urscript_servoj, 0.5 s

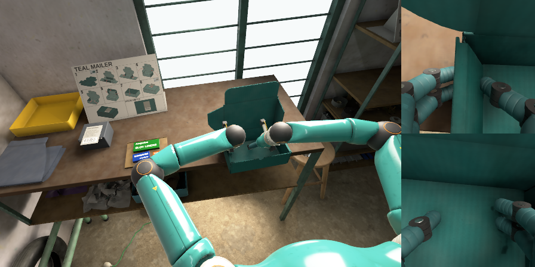R joints 123 52 -79 105 -114 81 -18, 606 -48 842, 53 3 -85, 17 -98 8, 61, tips 0 -40 145, 12 38 146, -12 39 146. L joints 119 59 -75 107 -114 82 -10, 614 104 850, 53 2 -85, 4 -100 0, 22, tips 0 21 143, 12 -18 145, -12 -18 145. Torso joints 310. Base. Camera 31 228 1562, 69 -3 -72, -11 -99 -7
servoj([2.1381, 0.9055, -1.3775, 1.8292, -1.9959, 1.4060, -0.3078]) # right
rq_move(131) # right
set_thumb([0.000, -0.040, 0.145]) # right
set_index([0.012, 0.038, 0.146]) # right
set_middle([-0.012, 0.039, 0.146]) # right
servoj([2.0797, 1.0337, -1.3121, 1.8747, -1.9979, 1.4373, -0.1814]) # left
rq_move(211) # left
set_thumb([0.000, 0.021, 0.143]) # left
set_index([0.012, -0.018, 0.145]) # left
set_middle([-0.012, -0.018, 0.145]) # left
set_torso([0.310])
set_base([0.000, 0.000, 0.0000])

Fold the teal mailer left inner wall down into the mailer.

servoj([2.1102, 0.8922, -1.3930, 1.8146, -1.9982, 1.3808, -0.3101]) # right
rq_move(138) # right
set_thumb([0.000, -0.043, 0.146]) # right
set_middle([-0.012, 0.025, 0.146]) # right
servoj([2.0709, 1.0466, -1.3166, 1.8719, -2.0139, 1.4296, -0.1869]) # left
rq_move(244) # left
set_thumb([0.000, 0.005, 0.139]) # left
set_index([0.012, -0.009, 0.142]) # left
set_middle([-0.012, -0.009, 0.142]) # left
set_base([0.000, 0.000, -0.0003])
